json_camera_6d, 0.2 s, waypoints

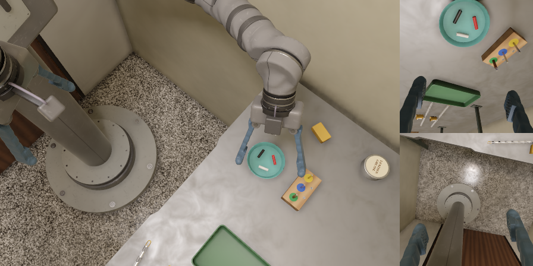R -258 -22 606, 1 32 95, -34 89 -30, 124. L 159 69 817, 2 79 61, 95 17 -26, 124. Camera 1736, -1 -32 -95
{"right": {"position": [-0.258, -0.022, 0.606], "rotation": [0.939, 0.321, -0.122, -0.343, 0.891, -0.298], "gripper": 0.124}, "left": {"position": [0.159, 0.069, 0.817], "rotation": [0.314, -0.582, 0.750, 0.949, 0.173, -0.264], "gripper": 0.124}}

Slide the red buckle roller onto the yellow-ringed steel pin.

{"right": {"position": [-0.259, -0.022, 0.606], "rotation": [0.939, 0.321, -0.122, -0.344, 0.890, -0.299], "gripper": 0.124}, "left": {"position": [0.185, 0.059, 0.871], "rotation": [0.008, -0.589, 0.808, 0.997, -0.059, -0.053], "gripper": 0.124}}
